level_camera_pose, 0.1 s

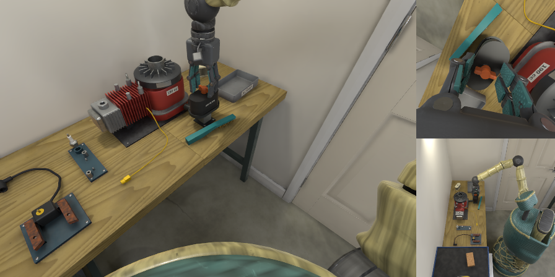R -14 357 572, 0 100 0, -89 0 45, 51. Base. Camera 501, 0 72 69, 100 0 0
R497589393500600500411500545051 B500500500

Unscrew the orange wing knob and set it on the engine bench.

R496589393500600500441500581051
